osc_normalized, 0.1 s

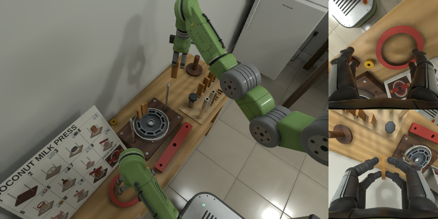R 627 -367 274, -1 0 -100, -43 90 0, 17, tips 19 -17 147, 18 17 146, -18 11 144, -18 -10 144. L 462 113 63, 0 0 -100, 58 81 0, 126, tips 18 74 147, 18 -74 146, -18 -74 147, -18 74 146. Base. Camera 293 222 928, 30 -45 -84, -78 -62 5

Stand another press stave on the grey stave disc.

[0.060, 0.134, -0.020, 0.000, 0.002, 0.050, 0.72, 0.000, 0.000, 0.000, 0.000, 0.000, 0.000, 0.000, 0.000, 0.000, 0.000, 0.000, 0.000, 0.000, 0.000, 0.000, 0.000, 0.000, 0.000, -1.00, 0.000, 0.000, 0.000, 0.000, 0.000, 0.000, 0.000, 0.000, 0.000, 0.000, 0.000, 0.000, 0.000, 0.000, 0.000]
